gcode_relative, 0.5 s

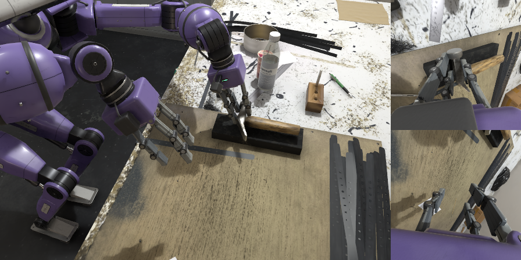R 678 -254 196, 57 3 -82, 80 22 56, 56. L 782 63 66, 39 -2 -92, 92 7 38, 26. Camera 854 -708 740, -19 68 -70, 96 27 0

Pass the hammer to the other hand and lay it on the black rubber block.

T1 G91 G1 X0.0 Y0.1 Z0.0
T2 G91 G1 X-1.8 Y-1.7 Z-10.8 A0.1 B0.2 C0.0 S0.0
